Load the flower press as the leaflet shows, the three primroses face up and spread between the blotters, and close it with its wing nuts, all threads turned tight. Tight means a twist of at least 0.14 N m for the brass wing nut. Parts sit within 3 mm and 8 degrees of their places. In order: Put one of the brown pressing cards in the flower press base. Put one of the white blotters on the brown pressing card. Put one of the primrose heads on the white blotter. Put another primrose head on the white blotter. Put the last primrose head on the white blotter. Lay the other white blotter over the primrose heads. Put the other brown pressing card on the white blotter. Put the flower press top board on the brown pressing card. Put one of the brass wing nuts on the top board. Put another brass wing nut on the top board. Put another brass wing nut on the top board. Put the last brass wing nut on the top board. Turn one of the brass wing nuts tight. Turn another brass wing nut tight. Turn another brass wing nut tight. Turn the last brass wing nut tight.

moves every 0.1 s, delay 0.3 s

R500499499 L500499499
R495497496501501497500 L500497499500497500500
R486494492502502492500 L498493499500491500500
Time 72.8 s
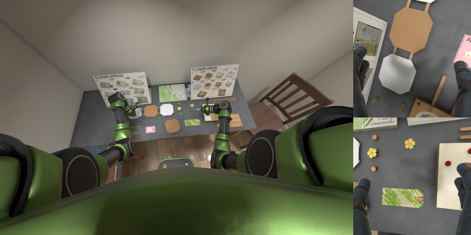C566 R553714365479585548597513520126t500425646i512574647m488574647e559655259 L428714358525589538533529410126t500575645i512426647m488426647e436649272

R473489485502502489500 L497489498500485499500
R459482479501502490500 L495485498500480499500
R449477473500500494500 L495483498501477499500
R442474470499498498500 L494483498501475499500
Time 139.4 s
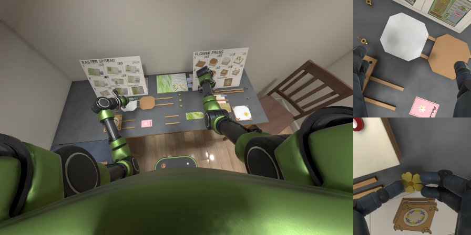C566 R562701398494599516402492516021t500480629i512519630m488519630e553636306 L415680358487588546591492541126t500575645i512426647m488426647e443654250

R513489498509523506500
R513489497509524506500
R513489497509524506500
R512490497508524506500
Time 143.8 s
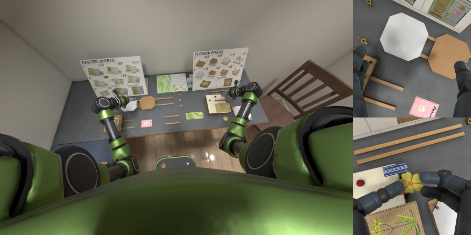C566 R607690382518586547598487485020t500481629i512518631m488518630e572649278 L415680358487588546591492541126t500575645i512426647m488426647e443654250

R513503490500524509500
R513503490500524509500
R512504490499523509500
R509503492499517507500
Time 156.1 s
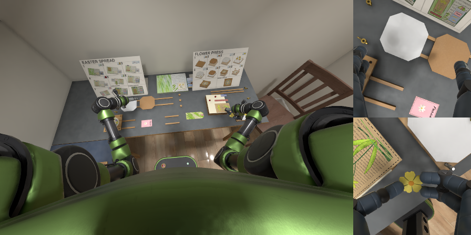C566 R608701344506599514585503447020t500480629i512518630m488518630e565654261 L415680358487588546591492541126t500575645i512426647m488426647e443654250

R517497504501525502500
R517498504499525503500
R518500504498524504500
R518501505497524505500
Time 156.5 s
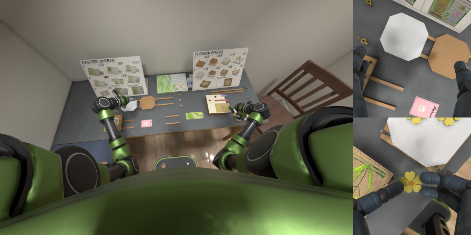C566 R613699346510598517568506427020t500480629i512518630m488518630e564654258 L415680358487588546591492541126t500575645i512426647m488426647e443654250

R518502505496523505500
R517503504495523506500
R517504504494523506500
R517504504494523507500
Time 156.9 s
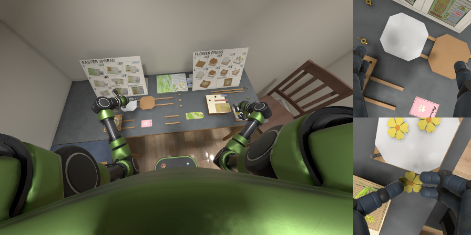C566 R619699347509599512547507412020t500480629i512518630m488518630e565654260 L415680358487588546591492541126t500575645i512426647m488426647e443654250

R515504504495520506500
R512503503496517505500
R508501502497511503500
hold
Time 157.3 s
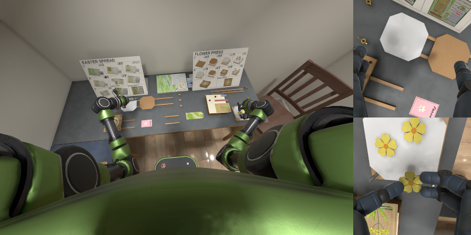C566 R624700348505600505523503403020t500480629i512518630m488518630e569653264 L415680358487588546591492541126t500575645i512426647m488426647e442654250

hold
hold
hold
R500506499
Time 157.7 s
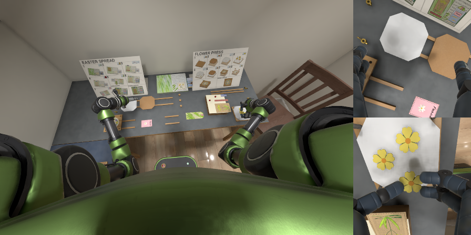C566 R627701349500600500508500400020t500480629i512518630m488518630e572652267 L415680358487588546591492541126t500575645i512426647m488426647e442654250

R500512498
R500518498
R500519498
R499516498
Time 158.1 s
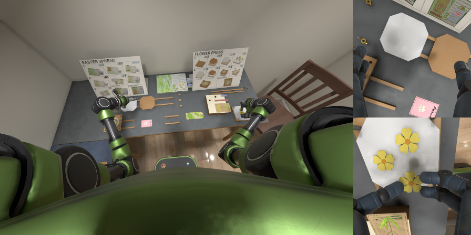C566 R627702349500600500508500400020t500480629i512518630m488518630e572652267 L415680358487588546591492541126t500575645i512426647m488426647e443654250

R499512498
hold
R500503499i500499500m500499500
R500501499t500501500
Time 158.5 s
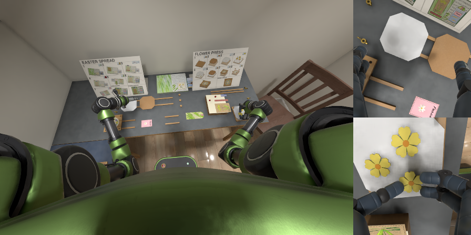C566 R627708349500600500508500400020t500480629i512518630m488518630e571652267 L415680358487588546591492541126t500575645i512426647m488426647e442654250

Rt500499500i500501500m500501500
Rt500497500i500502500m500502500
Rt500496500i500504500m500504500
Rt500495500i500505500m500506500
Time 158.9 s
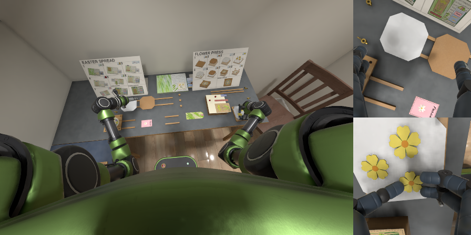C566 R627709349500600500508500400020t500480629i512519630m488518630e571652267 L415680358487588546591492541126t500575645i512426647m488426647e442654250

Ri500504500
Ri500503500
Rt500499500
hold
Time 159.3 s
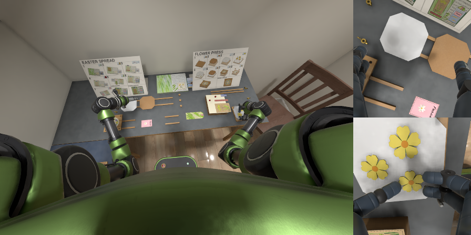C566 R627709349500600500508500400029t500476629i512523630m488522630e571652267 L415680358487588546591492541126t500575645i512426647m488426647e442654250

Rt500499501
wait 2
R500490499 L492498494501495498500
R500481499 L485497489501489496500
R504472496502500498500 L476495484502483494500
R508467490505499495500 L472494480503479493500
R517462482509499491500 L468493479504476492500
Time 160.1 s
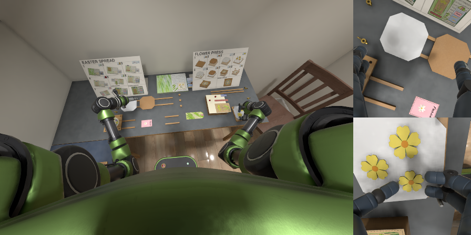C566 R627709349500600500508500400034t500474630i512525630m488524630e571652267 L415680358487588546591492542126t500575645i512426647m488426647e442654250

R524458475512498488500 L468494477504475492500
R530455470514498485500 L467494477504475492500
R533454468515498484500 L467494477504475493500
R535453466513497484500 L467494478504475493500
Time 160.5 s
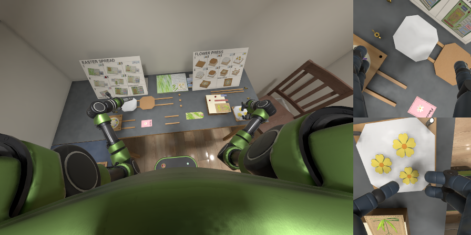C566 R629700347504600504509504400034t500474630i512525630m488524630e570653264 L407679353484588545580484558126t500575645i512426647m488426647e444655246

R537451466511497486500 L467494478504475493500
R537450466506497488500 L468494478504475493500
R537451466503498490500 L468493479504475493500
R536453468501498490500 L468493478504475493500
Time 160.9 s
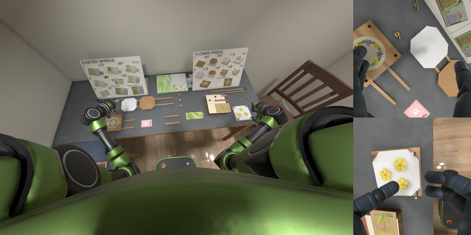C566 R640686338520596519513517402034t500474630i512525630m488524630e565654257 L396677347480587544560475576126t500575645i512426647m488426647e447655242

R533456470501499489500 L467494478505475493500
R527464475501499490500 L467493478505475493500
R520473481501499492500 L467494478505475493500
R512483488501500495500 L471494480504478494500
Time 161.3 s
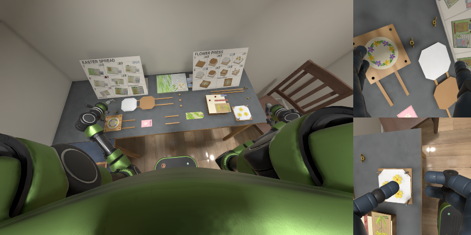C566 R651671328530592526518521404034t500474630i512525630m488524630e568654257 L386675340475587542535468588126t500575645i512426647m488426647e449655239

L476496483504481495500
L484497489
L491498494
hold
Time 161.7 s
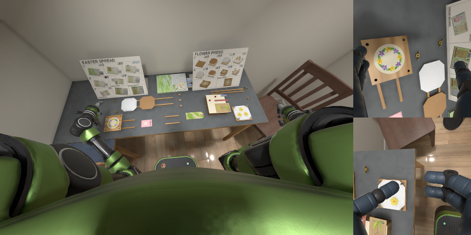C566 R659661322538588527521520404034t500474630i512525630m488524630e571654257 L376673334472587539509462592126t500575645i512426647m488426647e450655238

L499499498500499500500
L500499499500499500500
L500500499
hold
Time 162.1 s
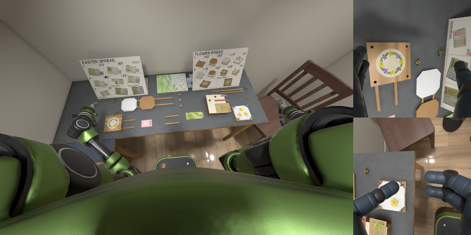C566 R659660322539588527521520404034t500474630i512525630m488524630e571654257 L372673331470587538498459591126t500575645i512426647m488426647e451655238

hold
B504494500
B511483501
L501499500 B520471502
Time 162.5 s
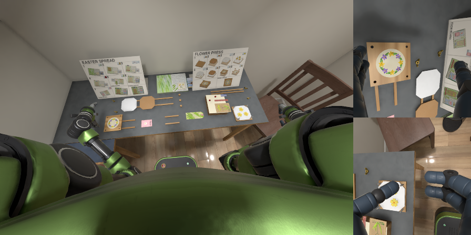C566 R659660322539588527521520404034t500474630i512525630m488524630e571654257 L372673331470587538498460591126t500575645i512426647m488426647e451655238

B527460502
B532452502
B535447503
B536446503
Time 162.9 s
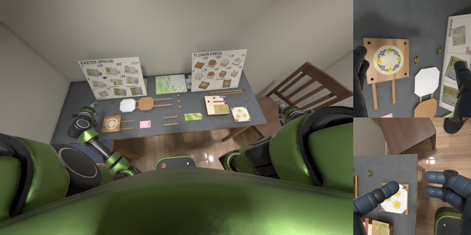C566 R660659322540587528521521404034t500474630i512525630m488524630e573654259 L373673332470587538497459591126t500575645i512426647m488426647e453655240

B535448503
B532453502
R498498497 B527461502
B520470502
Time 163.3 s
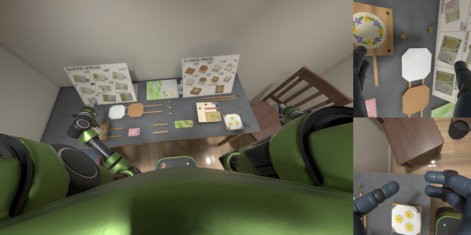C566 R659661322539588527521520404034t500474630i512525630m488524630e570654257 L372673331469587538498460591126t500575645i512426647m488426647e450655238

B512482501
hold
hold
hold
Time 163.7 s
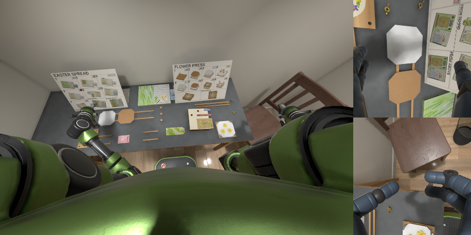C566 R659661321539588527521520404034t500474630i512525630m488524630e570654256 L372672330469587538498460592126t500575645i512426647m488426647e449655237

hold
hold
hold
hold
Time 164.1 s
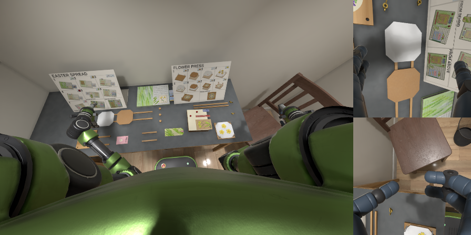C566 R659660321540588527521521404034t500474630i512525630m488524630e571654257 L372673331470587538497459591126t500575645i512426647m488426647e451655238

hold
hold
hold
hold
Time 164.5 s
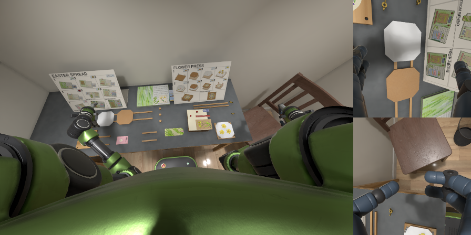C566 R659661321539588527521520404034t500474630i512525630m488524630e571654257 L372673331470587538498460591126t500575645i512426647m488426647e450655238

hold
hold
R500501499 L500501499
R500506499e500507500 L500506499e500507500
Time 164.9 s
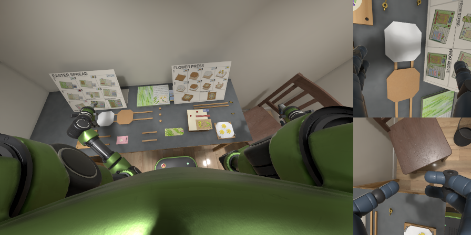C566 R659660322539588527521520404034t500474630i512525630m488524630e571654257 L372673331470587538498460591126t500575645i512426647m488426647e451655238

R499515499e500516500 L500515499e500516500
R499524499e499524500 L500525499e500524500
R499532499e498528499 L499532499e501528499
R500533499e498529499 L499534499e501529499
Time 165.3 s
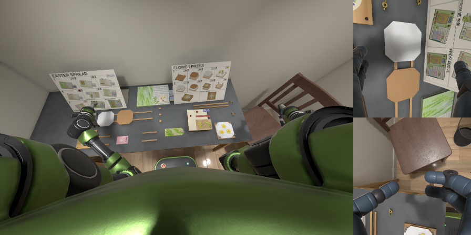C566 R659661322539588527521520404034t500474630i512525630m488524630e571654257 L372673331470587538498460591126t500575645i512426647m488426647e451655238

R500532499e498529499 L499533499e501529499
R500528498e500529500 L500529499e500529500
R500522498e503529501 L500522499e499529501
L500513499
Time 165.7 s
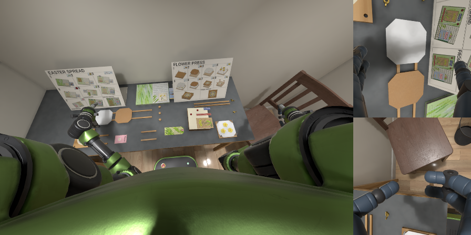C566 R659662322539588527521520404034t500474630i512525630m488524630e570654257 L372674331470587538498460591126t500575645i512426647m488426647e451655238

hold
hold
hold
L499502499499500499500
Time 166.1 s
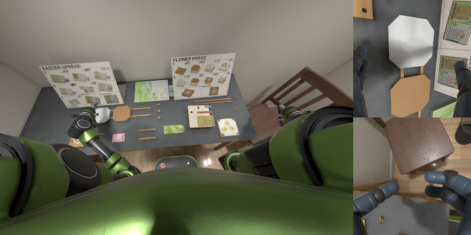C566 R659661321539588527521520404034t500474630i512525630m488524630e571654257 L372673331470587538498460591126t500575645i512426647m488426647e451655238

L497506503496500496500
L493511508491500493500
L489517513486500489500
R499500500 L486521517482500486500
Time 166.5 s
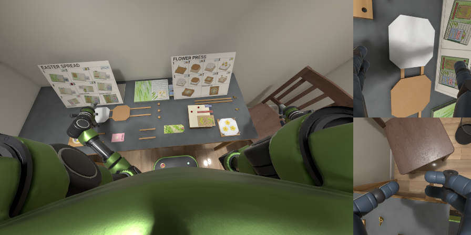C566 R660660321539588527521520404034t500474630i512525630m488524630e571654257 L372673331470588538497460592126t500575645i512426647m488426647e451655238

L485524519480500484500
L485524519480499483500
L486523518481499484500
L487522515483499486500
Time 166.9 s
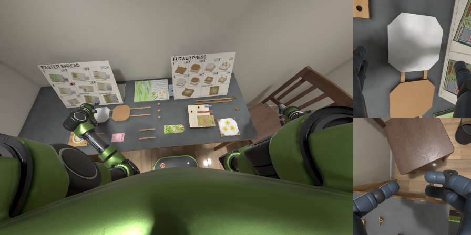C566 R659660321539588527521520404034t500474630i512525630m488524630e571654257 L369678335480595524494474596126t500575645i512426647m488426647e443655245

L491520511488500490500
L495518506493500494500
L498517502
L499515500
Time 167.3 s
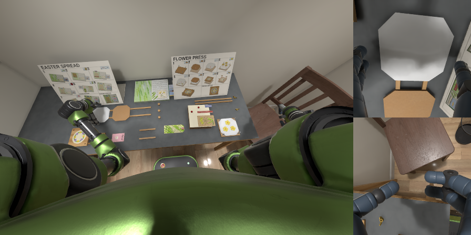C566 R659661321539588527521520404034t500474630i512525630m488524630e571654257 L366686340497600504490495599126t500575645i512426647m488426647e429652259

L500511500
hold
hold
hold
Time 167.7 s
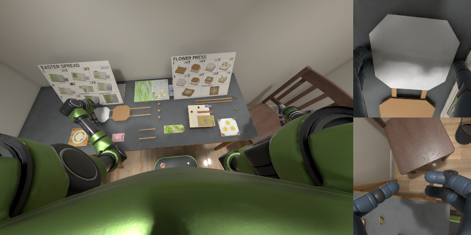C566 R659660321539588527521520404034t500474630i512525630m488524630e571654257 L365691341500600500490500600126t500575645i512426647m488426647e426650263

Lt500495500i500505500m500505500
hold
Lt500495500i500506500m500506500
Lt500495500i500506500m500506500
Lt500496501i500503501m500503501
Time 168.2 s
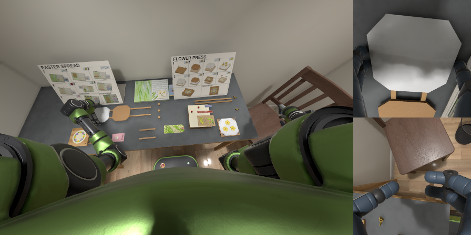C566 R659661321539588527521520404034t500474630i512525630m488524630e571654257 L365692342500600500490500600126t500573645i512428646m488428646e426650263

Lt500493502i500506502m500506502
Lt500492502i500506502
Lt500492502i500507502m500508502
Li500508502
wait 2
L500491499
L502482499
L511474498503502502500
L524471497506505503500
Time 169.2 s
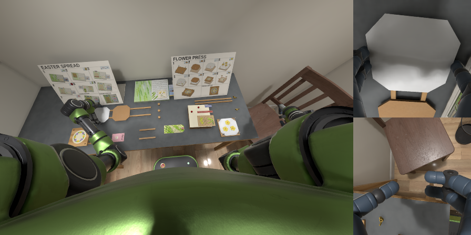C566 R659661321539588527521520404034t500474630i512525630m488524630e571654257 L365692342500600500490500600120t500569645i512431646m488431646e426650263

L542471496510508506500
L556471496514511508500
L566472496516513509500
L569472495517513509500
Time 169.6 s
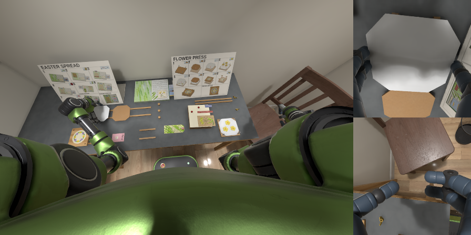C566 R660660321539588527521520404034t500474630i512525630m488524630e571654257 L369685341498600504493496600120t500569645i512432646m488432646e428651262

L571473495517514508500
L571474495517514508500
L572477496515515507500
L573480496513515506500
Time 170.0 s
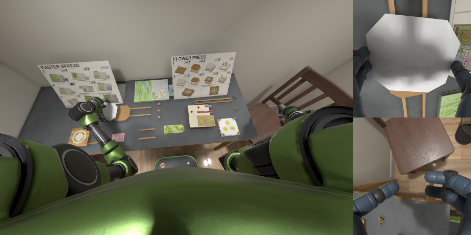C566 R659661321539588527521520404034t500474630i512525630m488524630e571654257 L388677341490597520507480598120t500569645i512432646m488432646e440654250

L574485496511516504500
L574489496509517502500
L574493496506517501500
L574496496504518500500
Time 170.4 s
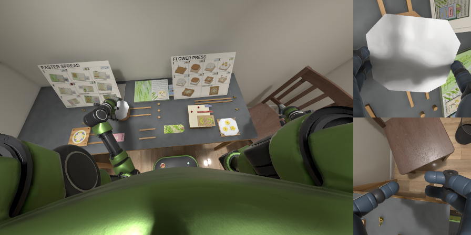C566 R659661321539588527521520404034t500474630i512525630m488524630e571654257 L410669340487592537524467591120t500569645i512432646m488432646e451655234

L574498496502518499500
L574499497501518498500
L574500497501518498500
L574500497501518498500
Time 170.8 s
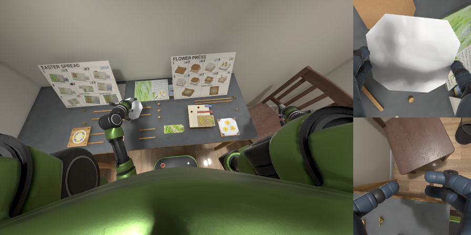C566 R659661322539588527521520404034t500474630i512525630m488524630e571654257 L433667340492589545541462583120t500569645i512432646m488432646e453653223

L575501497501518498500
L575500497501518498500
L575500497500518498500
L575501497500518499500
